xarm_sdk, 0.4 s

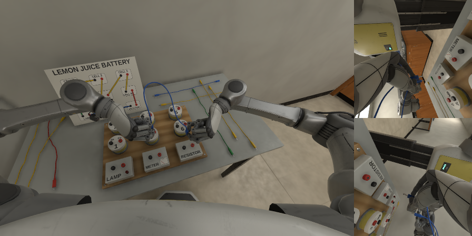R 373 -27 186, -7 90 -43, -100 -7 1, 0, tips 18 40 122, 19 60 124, 7 49 68, -11 46 61. L 364 97 229, 38 -74 -56, 89 45 0, 0, tips 18 -40 122, 19 -62 123, 7 -48 67, -11 -46 60. Base. Camera 128 3 617, 59 2 -81, 4 -100 0
right.set_servo_cartesian([372.7, -27.3, 186.3, 179.0, 64.7, -86.8])
right.set_gripper_position(0)
right.move_thumb(17.9, 40.1, 122.4)
right.move_index(19.1, 60.4, 123.7)
right.move_middle(7.2, 49.0, 67.7)
right.move_ring(-11.2, 46.5, 60.7)
left.set_servo_cartesian([363.8, 97.0, 228.7, 179.8, 56.3, 116.8])
left.set_gripper_position(0)
left.move_thumb(18.0, -40.4, 121.7)
left.move_index(18.9, -62.2, 123.1)
left.move_middle(7.1, -48.3, 67.4)
left.move_ring(-11.1, -46.4, 60.1)
base.move(0.0, 0.0, 0.0)

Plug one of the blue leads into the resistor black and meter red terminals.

right.set_servo_cartesian([366.9, -14.7, 116.0, 180.1, 65.0, -81.0])
right.move_thumb(19.9, 53.1, 117.4)
right.move_index(21.4, 48.4, 117.8)
right.move_middle(7.2, 49.2, 67.5)
right.move_ring(-11.1, 46.5, 61.4)
left.set_servo_cartesian([363.9, 97.3, 228.5, 179.7, 56.3, 116.7])
left.move_thumb(18.8, -51.9, 117.2)
left.move_index(20.9, -50.2, 117.1)
left.move_middle(7.1, -48.1, 68.2)
left.move_ring(-11.1, -45.9, 60.2)
base.move(-0.1, -0.1, 0.0)
